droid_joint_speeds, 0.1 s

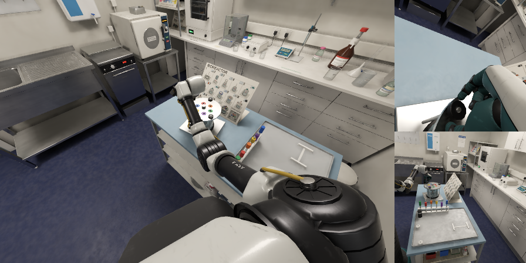R joints 43 1 74 -3 -81 4, 645 -248 180, 0 -1 -100, 100 -9 0, 23, tips 15 20 124, 15 74 125, 6 43 74, -10 40 66, -21 39 59. Torso joints 449. Base. Head -25 50. Camera 63 -36 688, 58 -27 -77, -42 -91 0

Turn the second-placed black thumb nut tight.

[0.15, 0.29, -0.16, 1.04, -0.14, -1.18, 0.76, 0.000, 0.000, 0.000, 0.000, 0.000, 0.000, 0.000, 0.000, 0.000, 0.000, 0.000, 0.000, 0.000, 0.000, 0.000, 0.000, 0.000, 0.000, 0.00, 0.00, 0.00]
